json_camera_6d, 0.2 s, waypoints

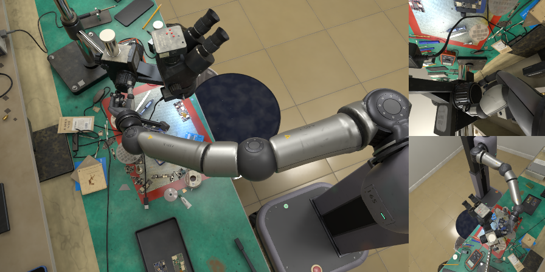R -221 -137 922, -1 -96 27, -69 20 70, 28, tips 11 13 104, 11 69 105, 6 38 53, -9 36 47. Camera 1029, 0 -39 -92
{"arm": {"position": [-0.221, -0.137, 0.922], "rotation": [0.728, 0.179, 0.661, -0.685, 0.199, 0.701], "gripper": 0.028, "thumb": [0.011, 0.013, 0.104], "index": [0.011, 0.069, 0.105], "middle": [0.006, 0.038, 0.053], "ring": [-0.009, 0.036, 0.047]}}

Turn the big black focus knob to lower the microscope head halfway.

{"arm": {"position": [-0.219, -0.138, 0.923], "rotation": [0.932, -0.105, 0.348, -0.294, 0.347, 0.891], "gripper": 0.013, "thumb": [0.014, 0.044, 0.095], "index": [0.016, 0.037, 0.097], "middle": [0.006, 0.038, 0.053], "ring": [-0.009, 0.036, 0.047]}}
